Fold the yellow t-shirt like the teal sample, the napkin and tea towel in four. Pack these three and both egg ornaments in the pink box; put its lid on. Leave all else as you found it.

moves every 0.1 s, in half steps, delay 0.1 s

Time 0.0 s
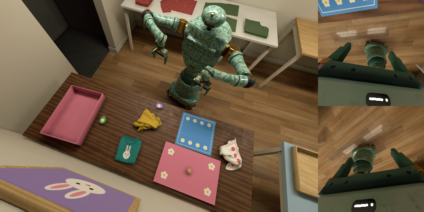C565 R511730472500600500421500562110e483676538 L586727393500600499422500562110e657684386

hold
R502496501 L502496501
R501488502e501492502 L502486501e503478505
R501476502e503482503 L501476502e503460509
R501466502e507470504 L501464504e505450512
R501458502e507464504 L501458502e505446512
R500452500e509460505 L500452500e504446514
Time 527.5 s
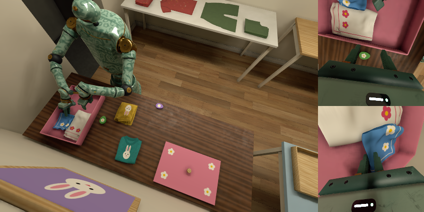C565 R319774355483578439479437425016e300715453 L374735361472596494528515595060e446722388

R505500516
R505500518
R505498518502500499500
R505498518502500499503
R507496519e488494507
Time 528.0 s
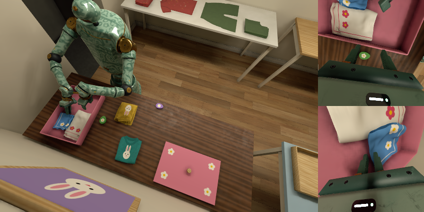C565 R320774360483578440478438425016e297716456 L374735361472596494528515595060e446722388

R505496518502500501506
R505492516507500498500
R505488516511500497506
R507476512513500498500
R507468511514500496508
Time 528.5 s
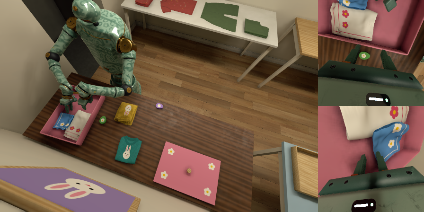C565 R321772364484581444478441422029e295714457 L374735361472596494528515595060e446722388

R506464506516500495500
R504462501518500495509
R502458494518500495500
R501456490518500495509
R500450485518500495500
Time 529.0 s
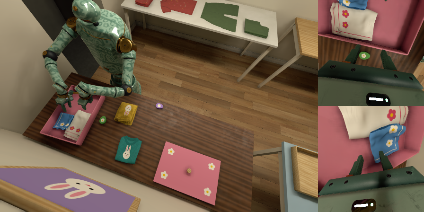C565 R322762364488590458476456414055e296707453 L374735361472596494528515595060e446722388

R500452485518500495500
R501468490
R501486496
hold
hold
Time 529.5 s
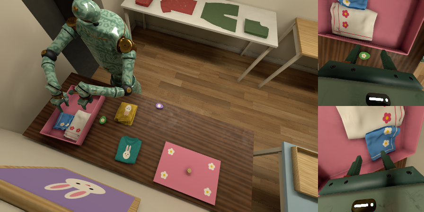C565 R323754362491594467474466410055e300701447 L374735361472596494528515595060e446722388

B499500500
R499500502 B493503503
B481507508
R503496503500500500500 B467512513
B456515517
B447518520
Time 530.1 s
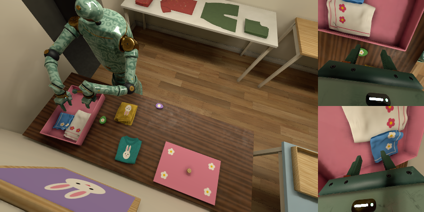C565 R330754365492594467476466409055e307701450 L382736365472596493526514595060e454722394

B444520522
R501498502 B445520522
B447518521
B455515517
B466512513
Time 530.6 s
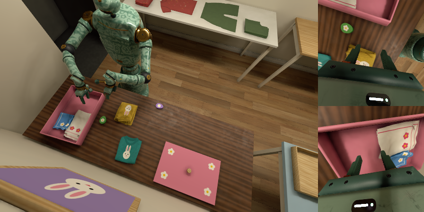C565 R363754381494594466483466408055e332701464 L415735386472596491519515597060e483722420

B479508508
hold
hold
L497500497500500500500
hold
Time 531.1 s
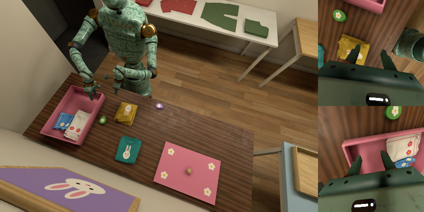C565 R374754388495594466486466407055e341701470 L425735394473596490516515598060e493722429

hold
L501498502
hold
hold
hold
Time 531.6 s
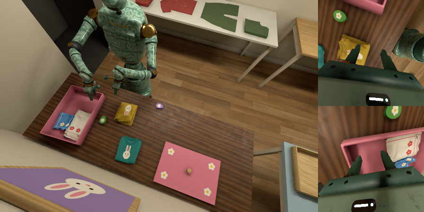C565 R374754388495594466486466407055e341701470 L425735393473596490516515598060e493722429

L512510487501502498500
L523524472500506494503
L530530465500508492500
L529528467500508492500
L529526467500506494500
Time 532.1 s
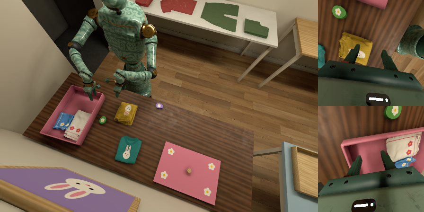C565 R374754388495594466486466407055e341701470 L429739388476597491520514597063e493723430

L527526466498506493504
L527528466498506493500e488510505
L528528465500506492500e486508504
L530528465500506492500e487502502
L530526465498506493503
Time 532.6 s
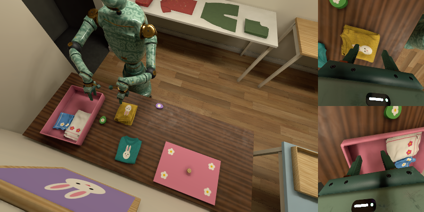C565 R374754388495594466486466407055e341701470 L435746380481598493526512596067e491724430

L527526466498508493500
L526526468500506494500
L517514480499504496500
hold
hold
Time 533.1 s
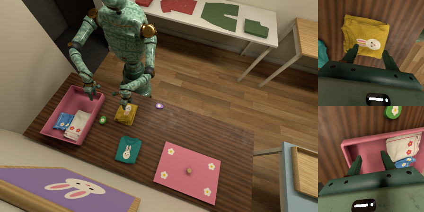C565 R374754388495594466486466407055e341701470 L443754371487599495533510594070e489723430

hold
L497516495501498496492
L493534488502498492485
L491538487505500491500
L493534489504500493492
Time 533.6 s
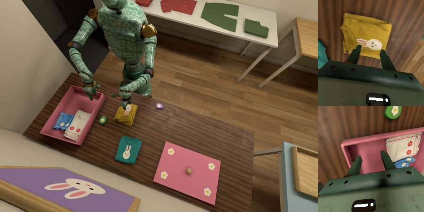C565 R374754388495594466486466407055e341701470 L442757369490599495533508594055e487723430

L496534493502500492500
L498532493502500492500
L499530496502500492500
L499528498502500494500
L501526498
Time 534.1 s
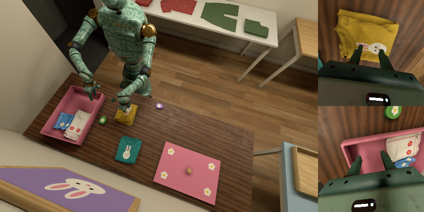C565 R374754388495594466486466407055e341701470 L441767367497600499533502594047e480720429

L502524499501500498497
L500522500501500498500
L499518502
L499516502
L502516501
